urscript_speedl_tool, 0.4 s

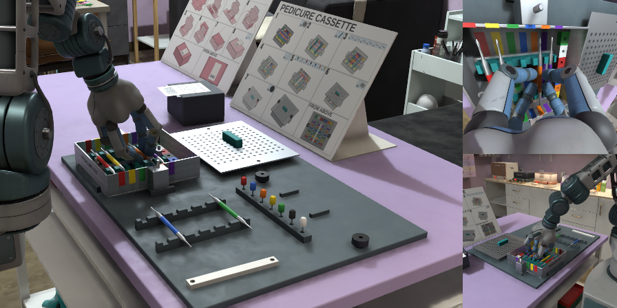R -171 490 1167, 35 91 21, 92 -29 -26, 20, tips 0 -20 157, 18 0 157, 0 18 157, -20 0 157. Base. Camera 544, 1 39 92, 100 -2 0

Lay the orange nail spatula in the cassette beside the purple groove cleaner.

speedl(in_tool([0.001, 0.001, -0.007, 0.00, 0.00, 0.00]), a=5)
rq_move(223)
set_thumb([0.000, 0.003, 0.002])
set_index([0.000, 0.000, 0.000])
set_middle([0.000, 0.000, 0.000])
set_ring([0.006, 0.000, 0.001])
set_base([0.000, 0.000, 0.000])
